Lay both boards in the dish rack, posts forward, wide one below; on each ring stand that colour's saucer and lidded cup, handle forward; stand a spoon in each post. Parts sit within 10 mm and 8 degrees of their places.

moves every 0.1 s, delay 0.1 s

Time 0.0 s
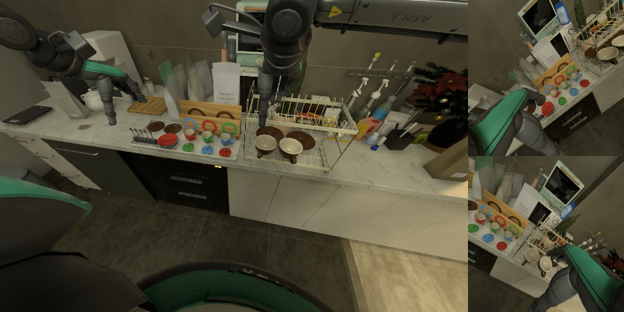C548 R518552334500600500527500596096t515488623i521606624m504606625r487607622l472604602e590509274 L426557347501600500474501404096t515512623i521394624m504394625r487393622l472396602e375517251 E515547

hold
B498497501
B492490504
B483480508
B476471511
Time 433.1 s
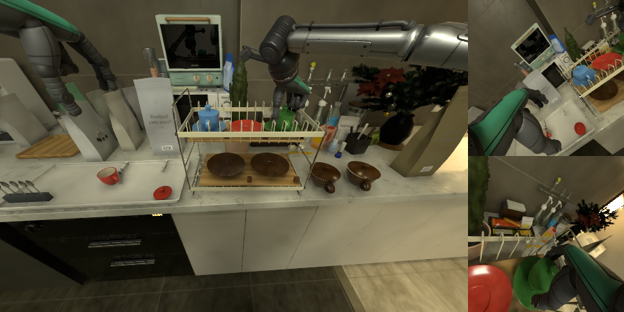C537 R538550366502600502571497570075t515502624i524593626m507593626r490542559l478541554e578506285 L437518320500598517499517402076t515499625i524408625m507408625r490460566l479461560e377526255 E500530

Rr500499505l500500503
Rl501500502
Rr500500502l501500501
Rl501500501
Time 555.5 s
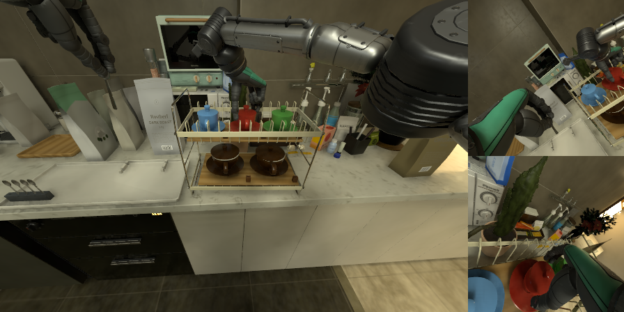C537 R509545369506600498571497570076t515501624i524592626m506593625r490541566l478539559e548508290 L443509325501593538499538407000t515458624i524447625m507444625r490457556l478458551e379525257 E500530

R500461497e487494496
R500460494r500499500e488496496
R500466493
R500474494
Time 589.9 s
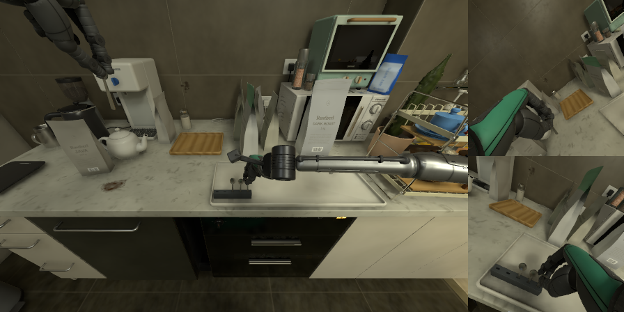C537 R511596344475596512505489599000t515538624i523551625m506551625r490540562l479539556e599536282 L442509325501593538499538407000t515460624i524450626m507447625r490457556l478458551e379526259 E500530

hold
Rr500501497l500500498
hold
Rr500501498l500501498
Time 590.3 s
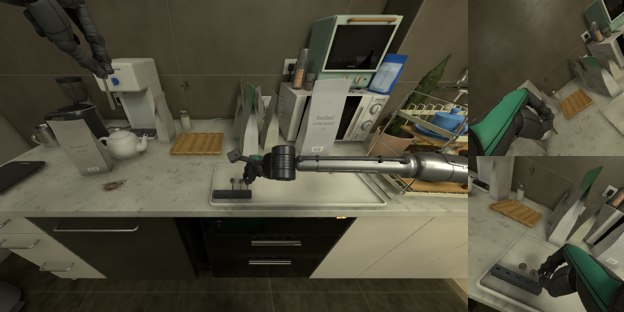C537 R511596344475596512505489599000t515538624i524550625m506551625r490540559l479540554e599536282 L442509325501593538499538407000t515460624i524450626m507447625r490457556l478458551e379526259 E500530

R500493500
R500482500m500495498r500501498l500501498 Li497509496m499508496
R500470500
R500462499e500481497
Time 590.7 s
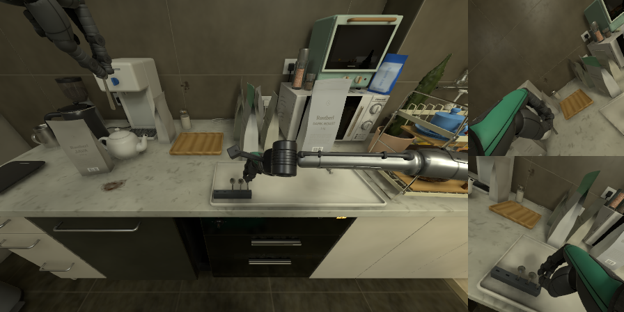C537 R511592344476596512505489599000t515538624i524550625m506551625r490541557l478541552e599534281 L442509325501593538499538407000t515460624i524450626m507447625r490457556l478458551e379526259 E500530

R501455498r499502499l500501499
R503446498500500499500
R510444494501500498500
R520444490503500497500e513479482
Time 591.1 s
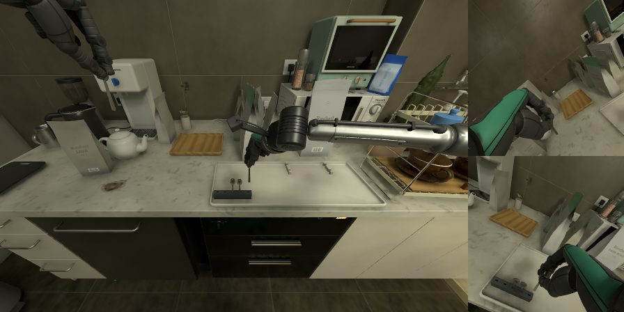C537 R511573344476596512505489599000t515538624i524550625m506551625r490543555l478542551e601527280 L443509325501593538499538407000t515460624i524449626m507447625r490457556l478458551e379526259 E500530

R528449486505500496500t502512496i498494498e518481476
R533451483506500495500t502514495i497493497m500494497
R535454482505500494500t502516494i497492496m499493496
R536453483505501494500
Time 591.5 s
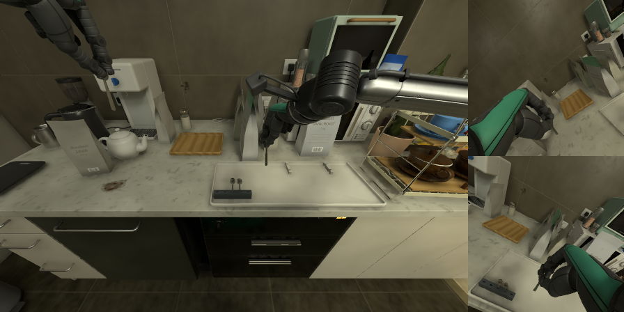C537 R523553339482596519505481598000t515538624i524550625m506551625r490543555l478542550e607520271 L442509325501593538499538407000t515460624i524449626m507447625r490457556l478458551e379526259 E500530

R535454483506501494500i498492497
R535455483506500494500t502516494m500493497
R536455483506500494500
R536454483505501494500e514497473
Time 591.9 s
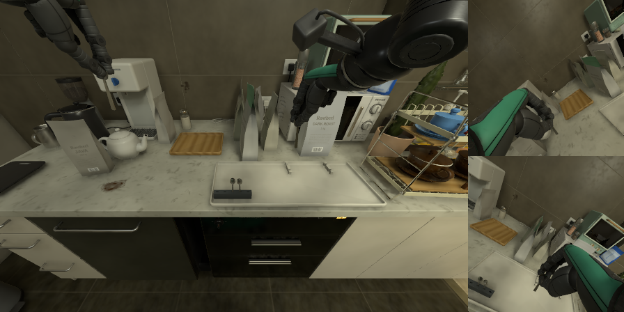C537 R537534332490596527503473596000t515539624i524550625m506550625r490543555l478542550e615518259 L443509325501593538499538407000t515460624i524449626m507447625r490457556l478458551e379526259 E500530

R535454483505501495500e511497475
R535454483506500495500e509499477 Lt504484494i498508497
R531460485505500495500e507500482
R525468488504501496500
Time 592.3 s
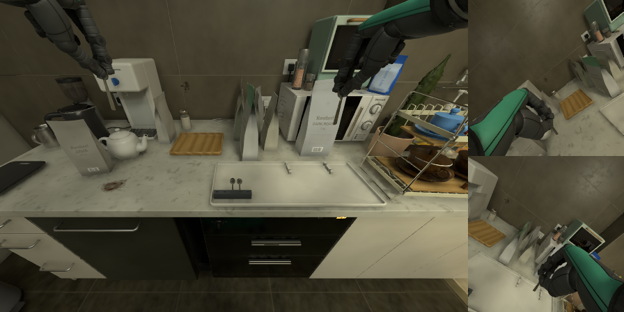C537 R552516326497594535502465594000t515538624i524550625m506550625r490543555l478542550e620518249 L442509325501593538499538407000t516460624i524449626m507447625r490457556l478458551e379526259 E500530

R515480493502501497500
R507491497
hold
hold
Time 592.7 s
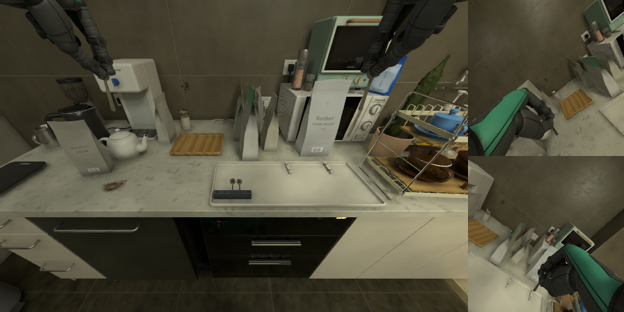C537 R558509323501593537502463593000t515538624i524550625m506550625r490543555l478542550e621518246 L442509325501593538499538407000t516460624i524449626m507447625r490457556l478458551e379527259 E500530

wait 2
B500498500
B500493500
B500487499
B500482499
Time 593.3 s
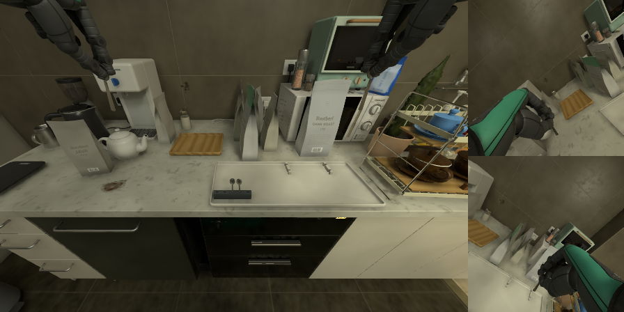C537 R558509323501593537502463593000t515538624i524550625m506550625r490543555l478542550e621518246 L443509325501593538499538407000t516460624i524449626m507447625r490457556l478458551e380527259 E500530

B500477499
B500472499
B499467499
B499463498
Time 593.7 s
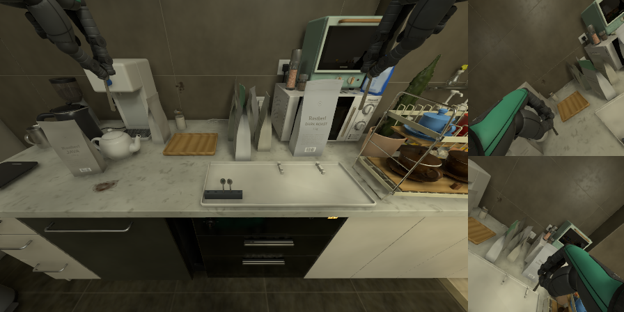C537 R558509323501593537502463593000t515538624i524550625m506550625r490543555l478542550e621518246 L442509325501593538499538407000t516460624i524449626m507447625r490457556l478458551e379527259 E500530

B499459498
B500455498
B500451498
B500447497
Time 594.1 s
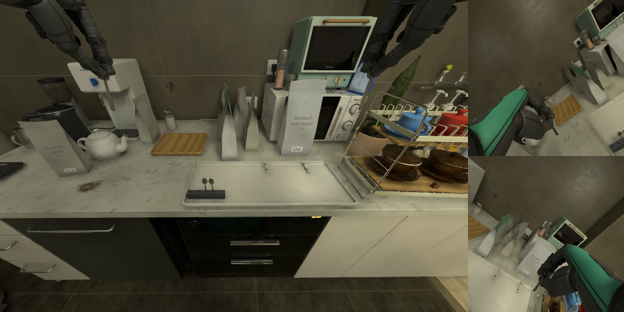C537 R558509323501593537502463593000t515538624i524550625m506550625r490543555l478542550e621518246 L443509325501593538499538407000t516460624i524449626m507447625r490457556l478458551e379527259 E500530

Lt502484494 B499443497
B499440497
B499438497
B500437497
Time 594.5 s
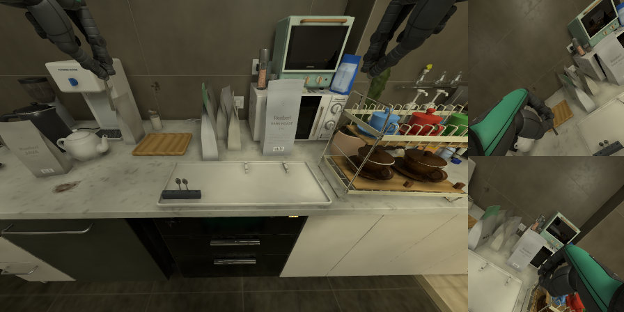C537 R558509323501593537502463593000t515538624i524550625m506550625r490543555l478542550e621518246 L442509325501593538499538407000t516460624i524449626m507447625r490457556l478458551e379527259 E500530

B500435497
B499433497
B499432497
Ri497491496 B499432497
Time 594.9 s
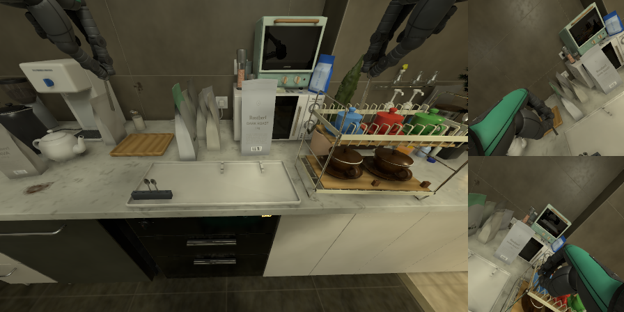C537 R558509323501593537502463593000t515538624i524550625m506550625r490543555l478542550e624518245 L442509325501593537499537407000t516460624i524449626m507447625r490457556l478458551e383526259 E500530

B499432497
B499432497
Rt501511496i498494498m500496498 B500433497
B500434497
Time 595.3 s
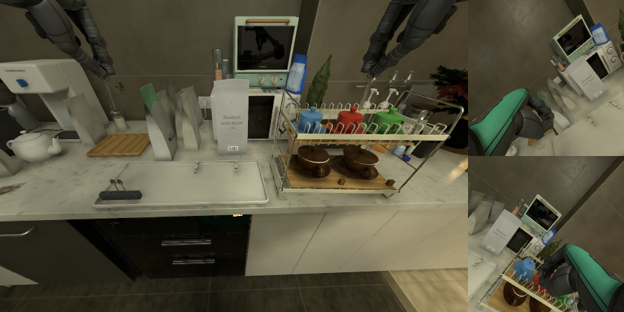C537 R558509323501593537502463593000t515538624i524550625m506550625r490543555l478542550e621518246 L442509325501593538499538407000t516460624i524449626m507447625r490457556l478458551e379527259 E500530

B499436497
Ri498493497 B499438497
B499441497
B499443497
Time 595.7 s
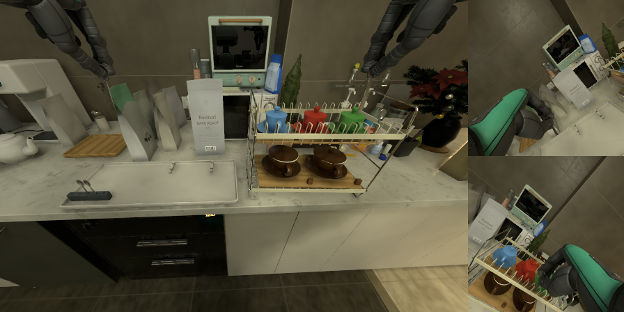C537 R558509323501593537502463593000t515538624i524550625m506551625r490543555l478542550e623518245 L443509325500593538498538407000t516460624i524449626m507447625r490457556l478458551e382527259 E500530

B499446498
B500450498
B500454498
B500458498
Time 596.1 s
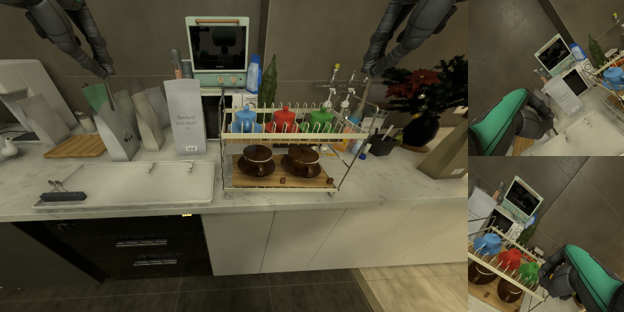C537 R558509323501593537502463593000t515538624i524550625m506551625r490543555l478542550e620518246 L443509325500593538498538407000t516460624i524449626m507447625r490457556l478458551e379527259 E500530

B499461498
B500466498
B500471498
B500477499
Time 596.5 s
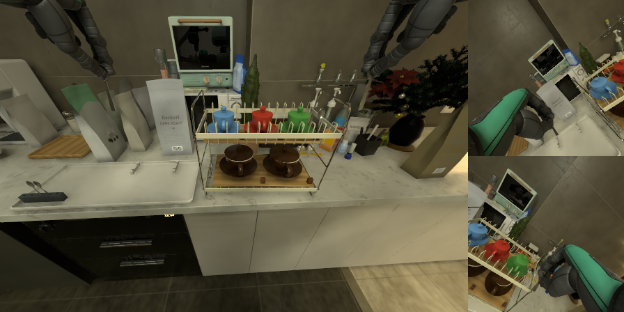C537 R558509323501593537502463593000t515538624i524550625m506551625r490543555l478542550e620518246 L442509325500593538499538407000t516460624i524449626m507447625r490457556l478458551e379527259 E500530

B499482499
B500487500
B500492500
hold
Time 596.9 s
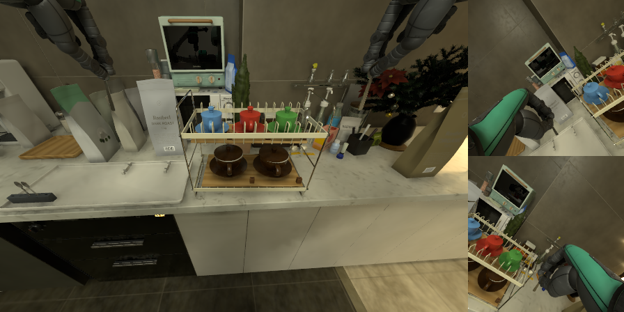C537 R558509323501593537502463593000t515538624i524550625m506551625r490543555l478542550e620518246 L442509325500593538499538407000t516460624i524449626m507447625r490457556l478458551e379526259 E500530

hold
Lt501485494
hold
hold
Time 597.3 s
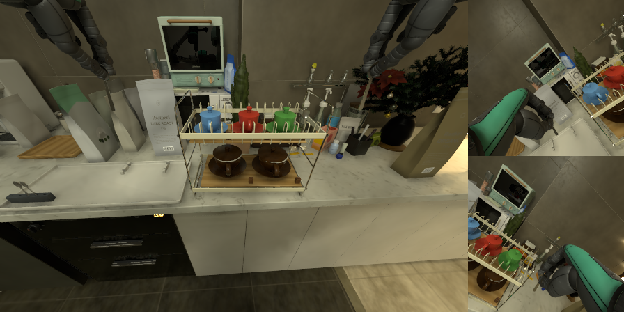C537 R558509323501593537502463593000t515538624i524550625m506551625r490543555l478542550e621518246 L443509325501593538499538407000t516460624i524449626m507447625r490457556l478458551e379527259 E500530

hold
L512499506500501496500
L523500513500502491500
L535500520499503486500
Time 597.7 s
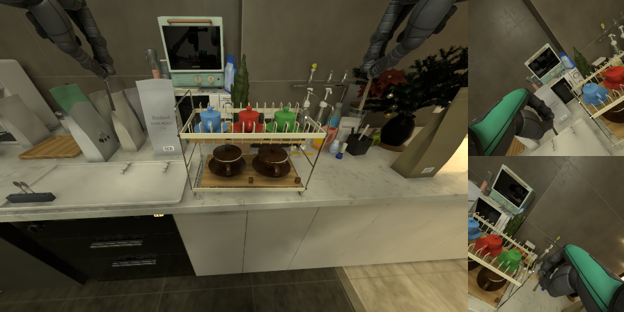C537 R558509323501593537502463593000t515538624i524550625m506551625r490543555l478542550e621518246 L444509326502593538499538407000t516460624i524449626m507447625r490457556l478458551e380526260 E500530

L541500523499504484500
L544500525499504483500
L545501525500504483500
L544500524500504482500e518504522
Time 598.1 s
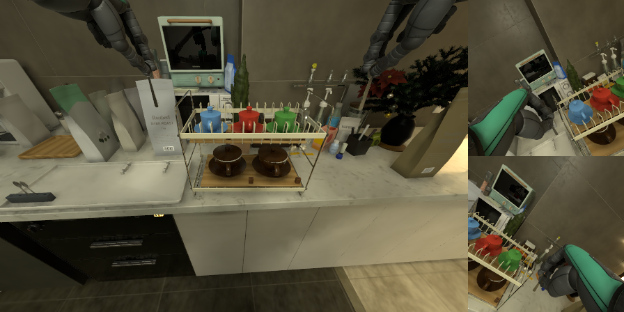C537 R558509323501593537502463593000t515538624i524550625m506551625r490543555l478542550e621518246 L460509334523591535502536407000t516460624i524449626m507447625r490457556l478458551e386527270 E500530

L544501524500504482500e517506520
L543502524500504482500e519507520
L542508524499504483500e518512519
L532520521500503487500
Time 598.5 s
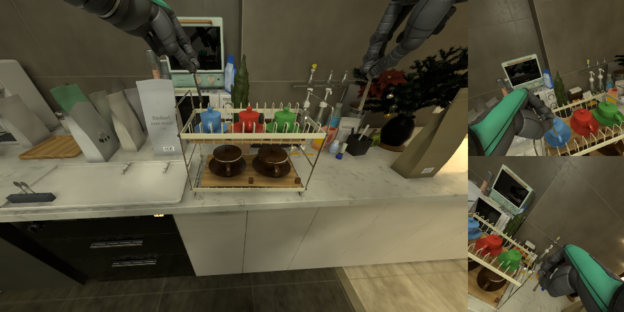C537 R558509323501593537502463593000t515538624i524550625m506551625r490543555l478542550e621518246 L479509344546583532505534406000t516460624i524449626m507447625r490457556l478458551e394529279 E500530

L520533516500502492500
L509534509
L502526505
L500514501501500499500
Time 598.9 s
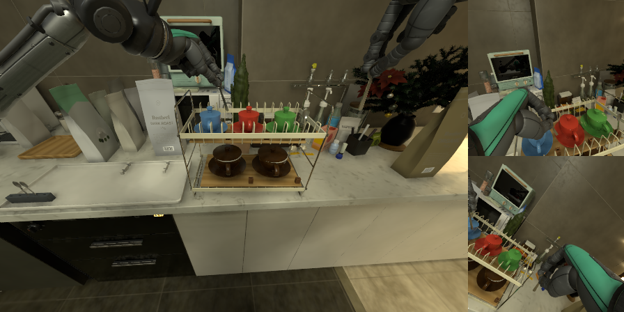C537 R558509323501593537502463593000t515538624i524550625m506551625r490543555l478542550e621518245 L489520351557576530506532406000t516460624i524449626m507447625r490457556l478458551e396536282 E500530

L500505500
L500500500500500500500
hold
hold
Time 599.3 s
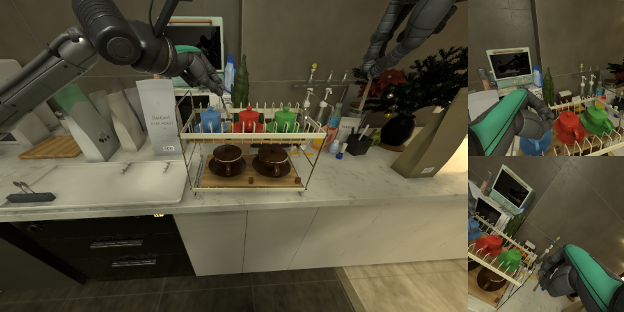C537 R558509323501593537502463593000t515538624i524550625m506551625r490543555l478542550e621518246 L489523351558576530507533406000t516460624i524449626m507447625r490457556l478458551e396539281 E500530

L495509496
L492517493501500500500
Rt502512496i498494498 L493519494
L498514498
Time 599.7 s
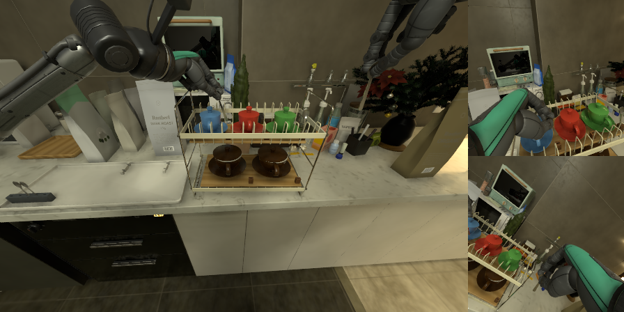C537 R558509323501593537502463593000t515538624i524550625m506551625r490543555l478542550e621518246 L487527350557576531507533406000t516460624i524449626m507447625r490457556l478458551e393540279 E500530

L501509500
hold
hold
hold
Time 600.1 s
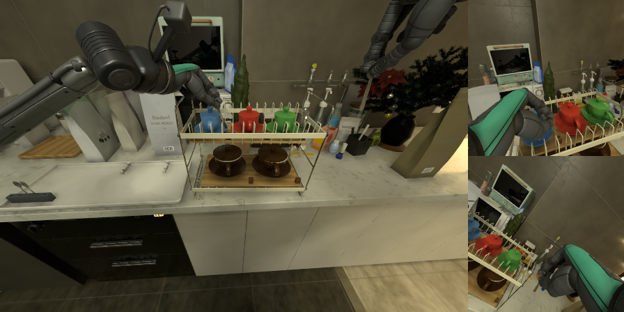C537 R558509323501593537502463593000t516538624i524550626m506551625r490543555l478542550e621518246 L487531350558576531507533406000t516460624i524449626m507447625r490457556l478458551e392542278 E500530

hold
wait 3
L501501500
L501504500
L502506501
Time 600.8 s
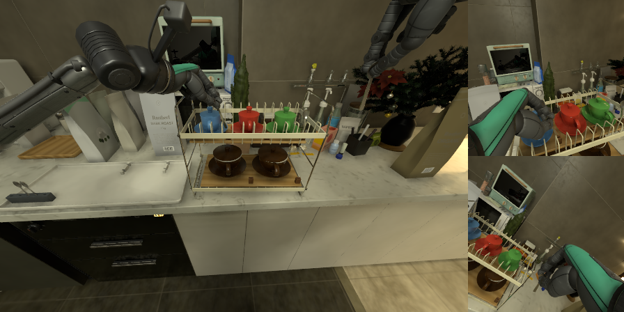C537 R558509323501593537502463593000t516538624i524550626m506551625r490543555l478542550e621518246 L487531350558576531507533406000t516460624i524449626m507447625r490457556l478458551e392542278 E500530

L502506501
L502506501
L502505501
L501504501
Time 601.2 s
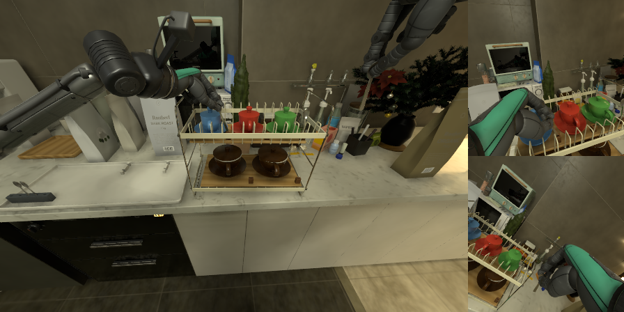C537 R558509323501593537502463593000t516538624i524550626m506551625r490543555l478542550e621518246 L488533350558576531507533406000t516460624i524449626m507447625r490457556l478458551e392543278 E500530

L501502501
L500502501
L500501501
hold
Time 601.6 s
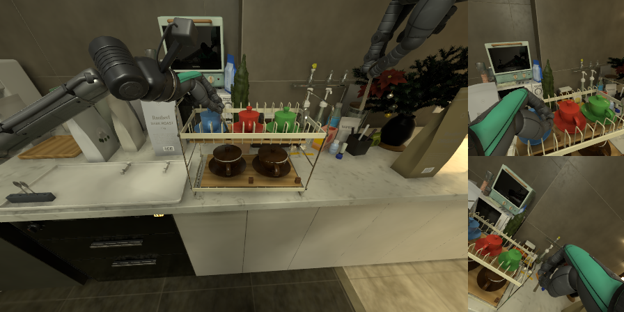C537 R558509323501593537502463593000t516538624i524550626m506551625r490543555l478542550e621518246 L488535351558576531507533406000t516460624i524449626m507447625r490457556l478458551e393544278 E500530

L500500500
L500501500e499497499
L500501501
L501500501499500501500
